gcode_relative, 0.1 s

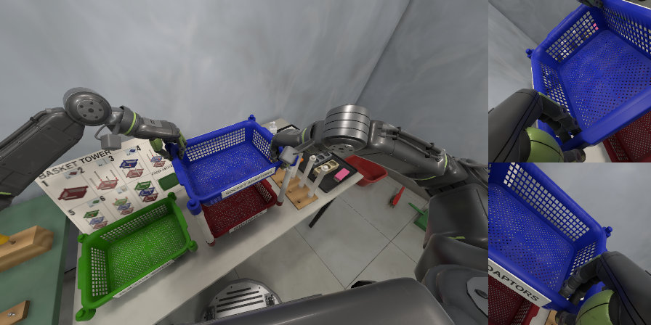R 406 -176 341, 8 -2 -100, 93 35 7, 9, tips 15 34 124, 24 58 126, 6 58 125, -10 43 56, -22 42 51. L 491 132 340, 7 -2 -100, -36 93 -5, 9, tips 16 -33 125, 25 -57 126, 6 -58 125, -10 -43 56, -22 -42 51. Base. Head -10 47. Camera 102 -14 693, 67 -12 -73, -17 -98 0

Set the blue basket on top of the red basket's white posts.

T1 G91 G1 X0.4 Y-0.9 Z-3.8 A0.0 B0.0 C0.2 S0.0
T2 G91 G1 X-0.1 Y-0.9 Z-3.4 A0.0 B0.0 C0.0 S0.0
